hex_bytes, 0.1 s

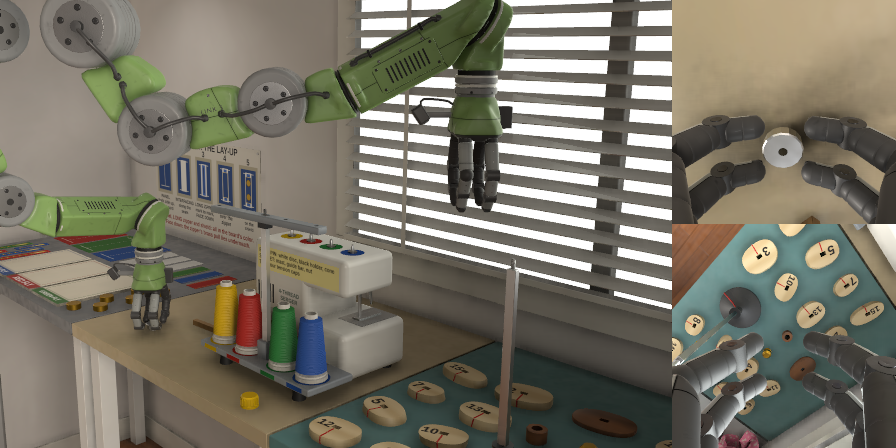R 198 215 1133, 0 100 0, -4 0 100, 30, tips 19 -23 147, 18 23 146, -18 23 146, -18 -23 146. L -398 602 1641, 0 100 0, 3 0 100, 26, tips 19 21 131, 18 -21 131, -18 -21 130, -18 21 130. Base. Camera 606, 0 22 98, 100 -1 0

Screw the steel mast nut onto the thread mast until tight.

800800800800800800C3980080080080080080080080080080080080080180180B800800800E19800800800800800800800800800800800800800800800
